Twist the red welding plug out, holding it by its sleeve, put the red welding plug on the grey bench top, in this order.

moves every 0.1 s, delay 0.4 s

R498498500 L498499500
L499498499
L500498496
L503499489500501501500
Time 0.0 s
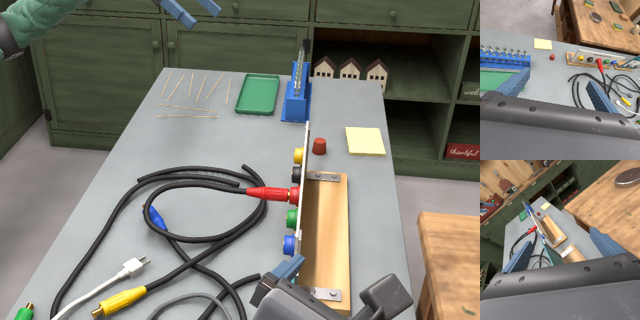C534 R525602342540538584583525450110e391544249 L482594515574558464464489407110e348630585

L506499481500501502500e516490494
L509500473500501503500e519484493
L510500467501501504500e524483490
L511501460501502505500e530482486
L512503455502502506500e532477484
L512504451503501506500e533472482
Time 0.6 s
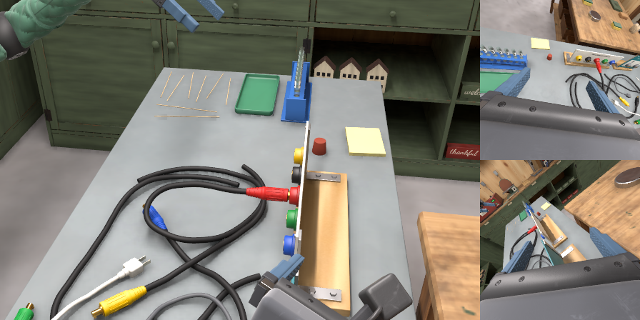C534 R525602342540538584583525450110e391545249 L485594509572559464463488408110e354626583

Re507502500 L511505447503500506500e535469478
L510507443504500507500e536465475
L509510445506500507500e536464472
L508513446507499507500e535462469
L506514448507498507500e533459466
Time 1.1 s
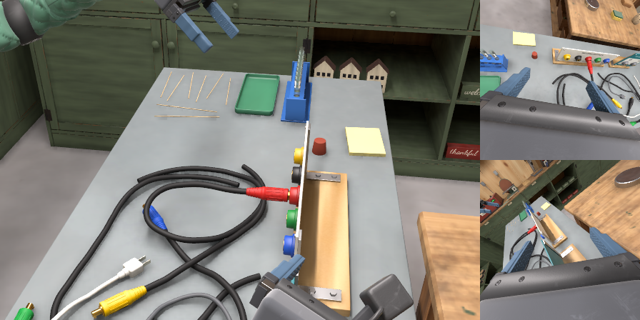C534 R525602342539538584583525450110e390545249 L492597484564568464463487408110e370611574

L504517451508497506500e531458463
L503518455509497505500e529458461
L502519460510496505500e527459459
L501519467510495504500e524464459
L501519472510495503500e521465458
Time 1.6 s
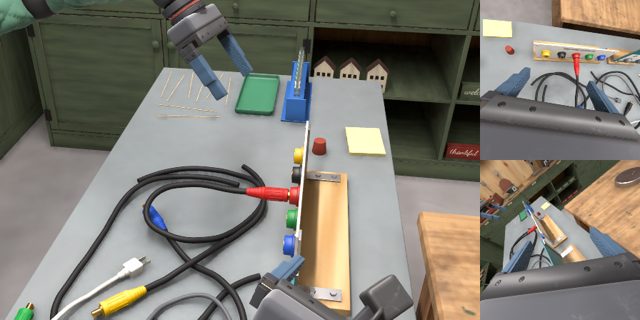C534 R525602342539538584583525450110e390545249 L498605454555580474466493406110e387588558

L501519478510494502500e518467459
L501515484510494501500e515471461
L501514488509495501500e513474463
L501512491508495501500e511478466
L500510494507495500500e509483470
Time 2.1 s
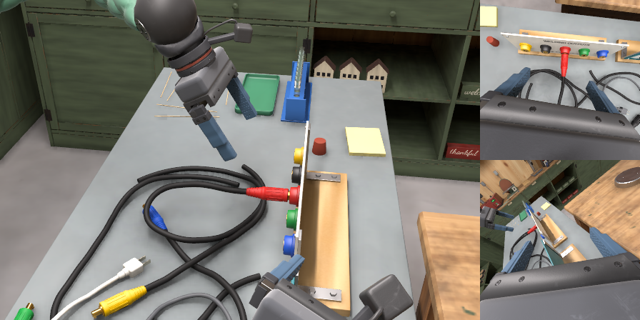C534 R525602342539538584583525450110e390544249 L500617435549587495475509404110e398566537

L499508496506496500500e508488475
L500504499505498500500e507492480
L500502500503498499500e506495485
hold
hold
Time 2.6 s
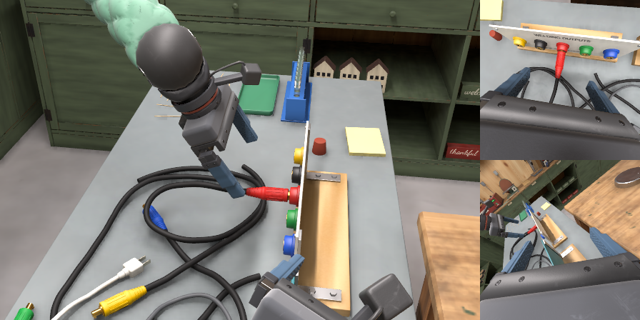C534 R525602342540538584583525450110e390544249 L501625429548587514484524404110e402554522

hold
hold
hold
L497498500
L497497500
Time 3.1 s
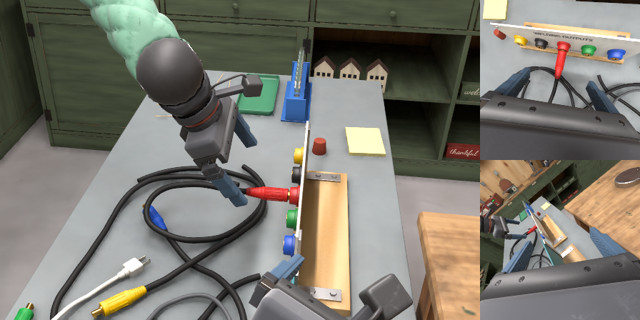C534 R525602342540538584583525450110e390544249 L502626429548586518486527405110e402551519

hold
hold
L499500500501500501460
L502507503501498506460
L504515505502497512460
L505519506503496515460
